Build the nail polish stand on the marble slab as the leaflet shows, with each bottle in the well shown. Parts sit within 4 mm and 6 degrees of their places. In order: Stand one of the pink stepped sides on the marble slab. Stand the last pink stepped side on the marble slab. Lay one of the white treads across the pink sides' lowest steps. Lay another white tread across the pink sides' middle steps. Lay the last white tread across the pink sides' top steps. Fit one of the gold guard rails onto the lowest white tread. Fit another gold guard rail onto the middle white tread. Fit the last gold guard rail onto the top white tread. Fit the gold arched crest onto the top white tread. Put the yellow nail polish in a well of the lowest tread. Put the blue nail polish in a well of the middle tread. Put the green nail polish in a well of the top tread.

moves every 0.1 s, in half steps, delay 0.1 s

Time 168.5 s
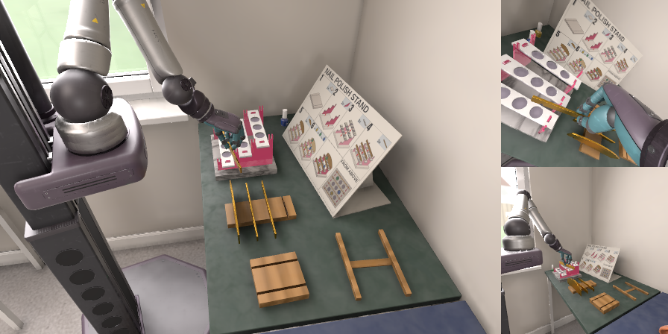C542 R479659452504600500599496514001t515537625i523551626m506555625r490541561l479540555e411537476

R426554611
R443556613
R466552596
R490542575
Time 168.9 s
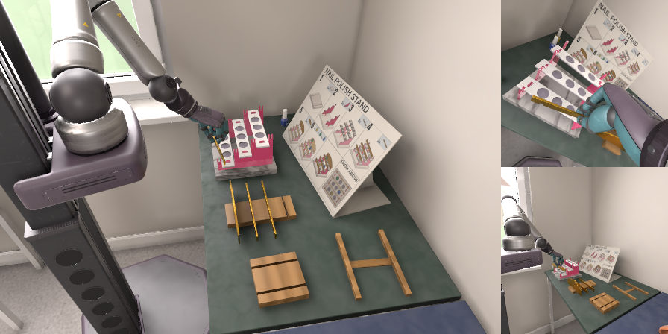C542 R467667470506600501599494515001t515537625i523551626m506555625r490541561l479540555e389546480

R501528546
R505514526
hold
hold
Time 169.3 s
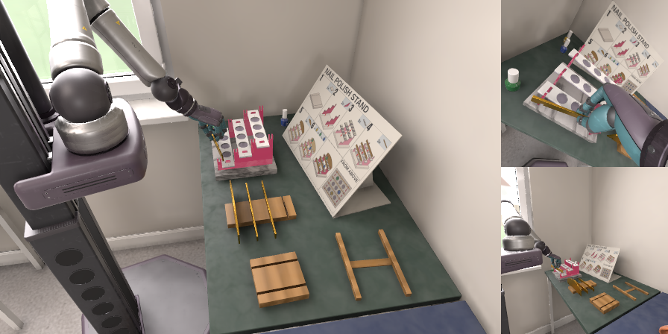C542 R465673480505600501599495515001t515537625i523551626m506555625r490541561l479540555e385552483

R502500501
hold
hold
hold
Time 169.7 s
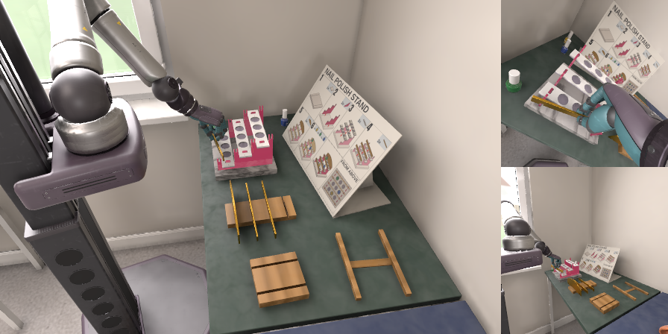C542 R466673480505600501599495515001t515537625i523551626m506555625r490541561l479540555e385552483

hold
R501498498500504500500
R501498498500510500500
R503498499499516502500
R503498499499520502500
R504496501499520504500
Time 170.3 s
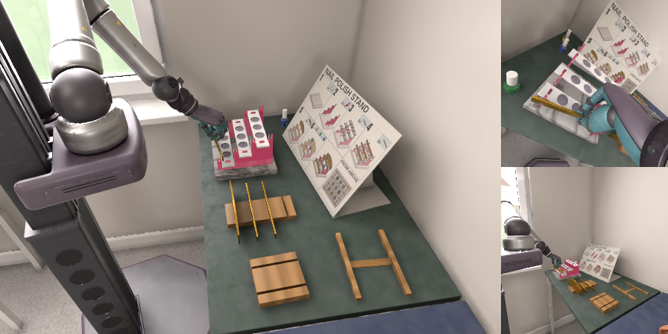C542 R466673480505600501599495510001t515537625i523551626m506555625r490541561l479540555e384552482

R504496501499520504500
R504496501499518504500
R503498499497514501500
hold
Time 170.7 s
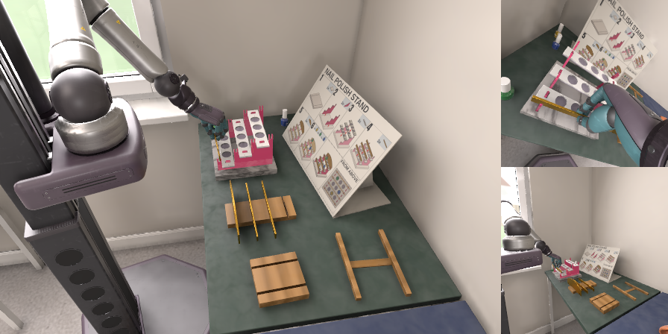C542 R466672481503600499600497500001t515537625i523551626m506555625r490541561l479540555e383552482

R501500498500504500500
R501498498500502500500
hold
Ri501502499m499497498
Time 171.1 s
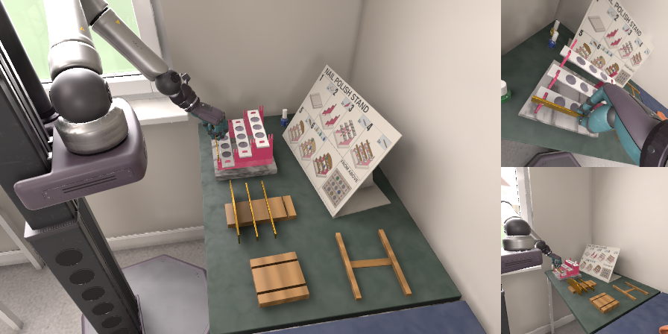C542 R467672481503600499600497496001t515537625i523551626m506555625r490541561l479540555e382553482

hold
R499500497
Ri499497499m500499499
hold
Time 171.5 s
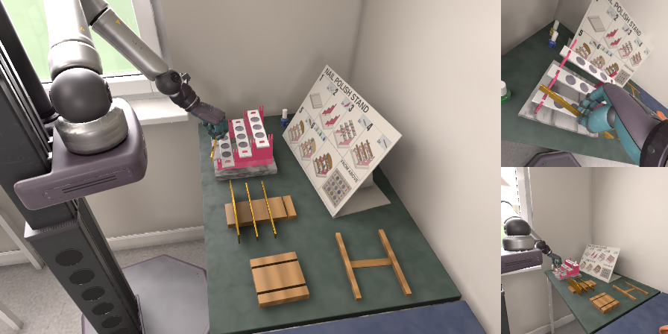C542 R467672481503600498600497496001t516538624i525555626m506554624r490541561l479540555e382553482

hold
R499500497499494502500
R498500499499490502500
R499500497499482504500
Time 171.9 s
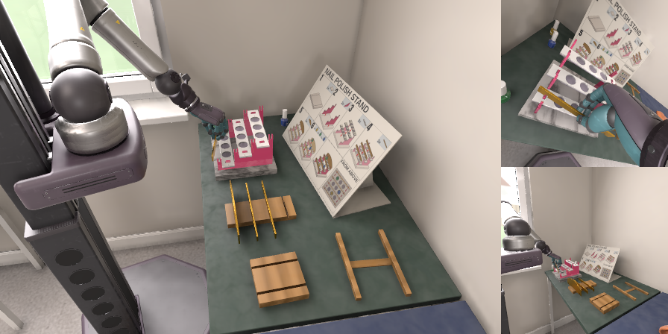C542 R466672481503600498600497497001t516538624i524554626m506554624r490541561l479540555e383552482

R501500498499478504500
R501500498496476505500
R499500497496476505500
R499500497496478505500
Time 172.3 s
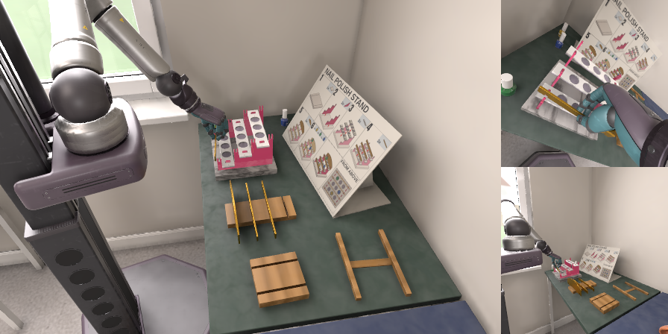C542 R466673481501600497600499507001t516538624i524554626m506554624r490541561l479540555e387550482

R499500497499482504500t500505498m500499500
hold
hold
hold
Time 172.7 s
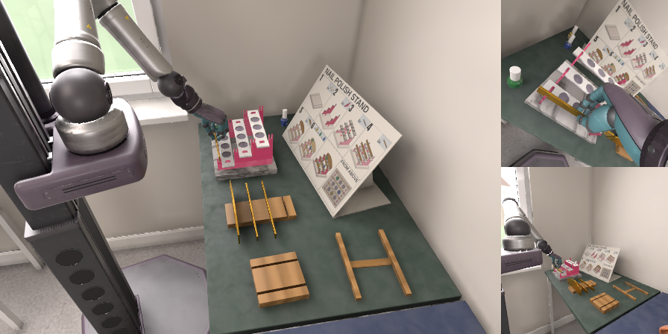C542 R466673481499600495598502518001t516539624i524554626m506555625r490541561l479540555e392547482

hold
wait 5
R499500497499502497500
R499502497500504496500
R498506499499506491500
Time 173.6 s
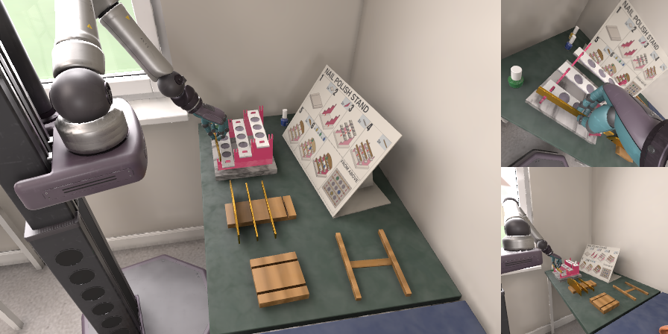C542 R466673481500600495598501518001t516539624i524554626m506555625r490541561l479540555e391548482

R498506499500508489500
R496506499500508489500t500504499
R496506499499508491500
R499508497
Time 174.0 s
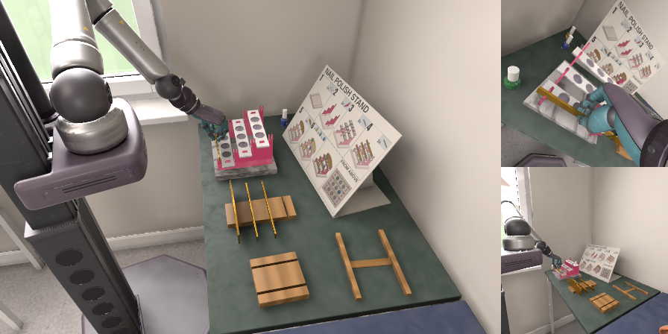C542 R466674481505600495599496514001t515538624i524554626m506555625r490541561l479540555e383554483

R499512497
R501512498
R501510498501500498500
R503506499
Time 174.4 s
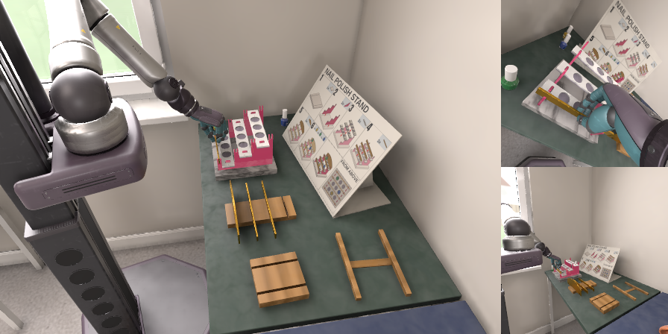C542 R466676481506600495599494512001t515538624i524554626m506555625r490541561l479540555e381557484

R505504498
R507504498
hold
R503502499
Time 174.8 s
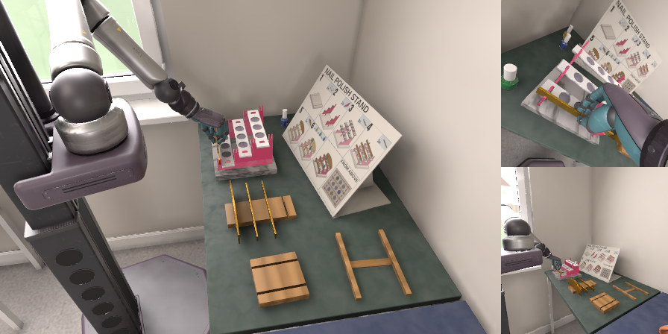C542 R467677481507600495599494512001t515538624i524554626m506555625r490541561l479540555e382558485

R499502497
R496502499
R494504498
R496506499
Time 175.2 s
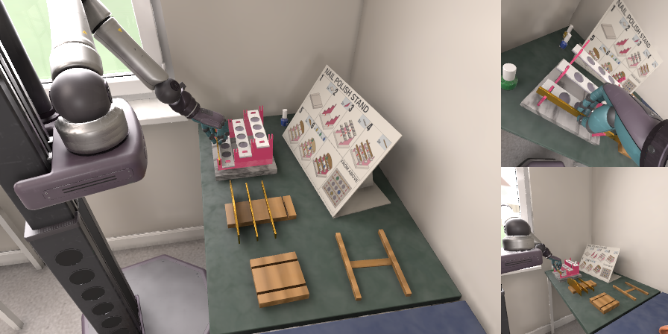C542 R467677481507600495599494512001t515538624i524554626m506555625r490541561l479540555e382559485

R501508498
R501512498
R501512498
R501510498
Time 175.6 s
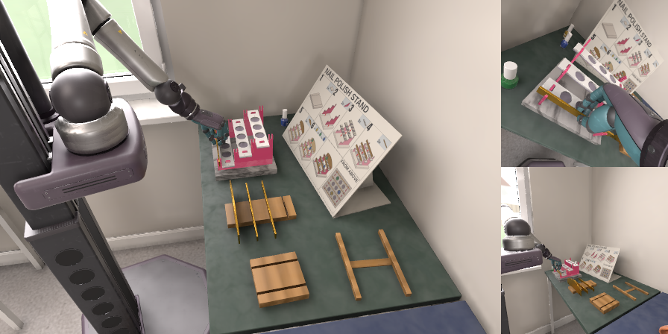C542 R467679481507600495599494512001t515538624i524554626m506555625r490541561l479540555e382561486

hold
hold
hold
hold
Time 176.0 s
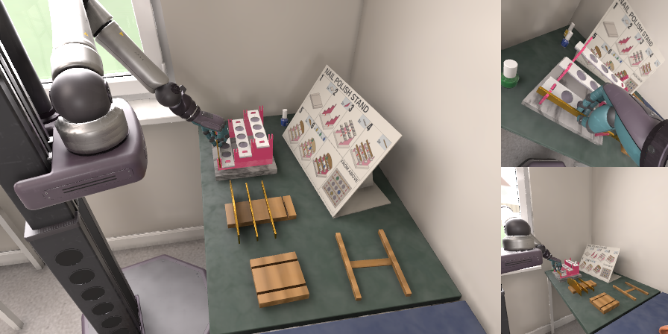C542 R467680481507600495599494512001t515538624i524554626m506555625r490541561l479540555e382561486

hold
Rt500502500i499498500
Rt500499500i500499500m500499500
Rt500498500i500502500m500502500
Rt500496500i500506500m500505500
Rt500494500i500510500m500507500r500500501l500500501
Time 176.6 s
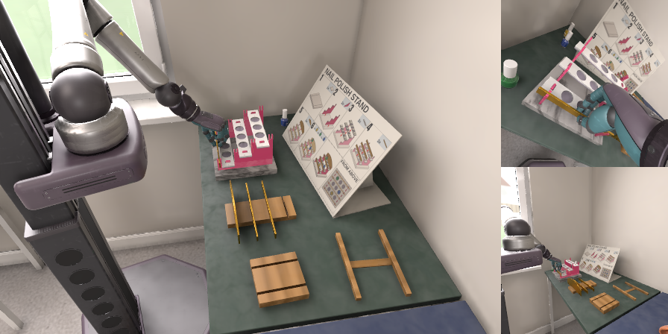C542 R467680481507600495599494512004t515536624i524555626m506556625r490541561l479540555e382561486

Rt500496500i500507499m500505500r500500502l500499502
Ri500503499r500500503l501499503
hold
Ri500499500r500500502l500500502
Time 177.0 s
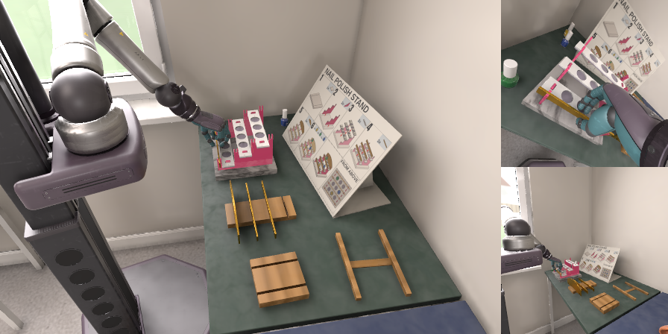C542 R467680481507600495599494512015t515532624i524562625m506562625r490541564l479539558e382561486

Rr500500502
Rl500500502
Rr500500502
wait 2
R499490497
R499478497
R499466497
